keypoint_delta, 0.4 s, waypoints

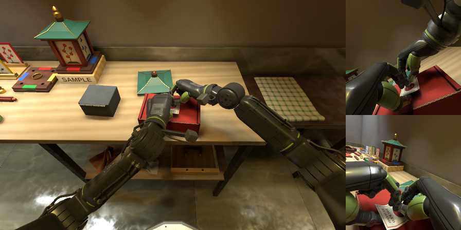R -7 449 442, -60 80 5, -48 -40 78, 0, tips 15 43 123, 24 51 125, 6 50 124, -10 41 60, -21 41 54. L -10 443 398, 18 80 58, 0 59 -81, 19, tips 15 -28 124, 24 -61 125, 6 -61 125, -10 -41 64, -21 -39 59. Base. Head 0 50. Camera 538, 0 77 64, 100 0 0

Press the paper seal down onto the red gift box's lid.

R501507500503502496499499503t501502499i499498499m500499500r500500500l500500501 L495497477501498504501503496t500496500i500500500m500500500r500500501l501500500 B500500500
